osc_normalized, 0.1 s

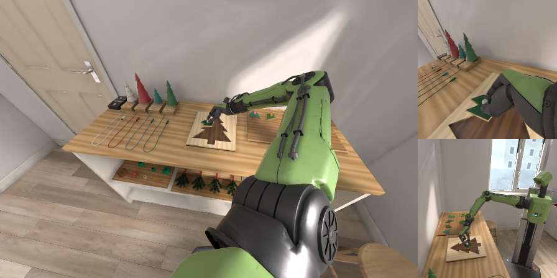R 512 -525 74, 33 58 -74, 81 -57 -8, 2, tips 15 35 124, 16 59 125, 6 45 62, -10 43 55. Base. Head -49 46. Camera 104 -61 561, 46 -52 -72, -75 -66 0

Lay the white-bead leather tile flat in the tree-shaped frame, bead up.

[0.002, -0.006, -0.020, 0.008, 0.007, -0.048, 0.99, 0.000, 0.000, 0.000, 0.000, 0.000, 0.000, 0.000, 0.000, 0.000, 0.000, 0.000, 0.000, 0.000, 0.000, 0.000, 0.000, 0.000]
